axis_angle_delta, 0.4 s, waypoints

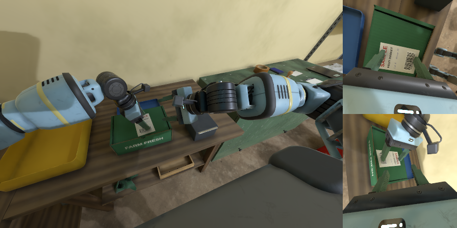R 496 -109 205, 61 57 -54, 67 -1 75, 60. L 549 -32 119, 5 -33 -94, -100 -3 -4, 78. Base. Head -20 46. Camera 194 -29 502, 65 -24 -72, -34 -94 0

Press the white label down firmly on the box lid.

right position: 0.0 0.0 0.0
left position: 0.0 0.0 -1.7; rotation: -0.18 -0.15 -0.97 1.7
base: 0.0 0.0 0.0
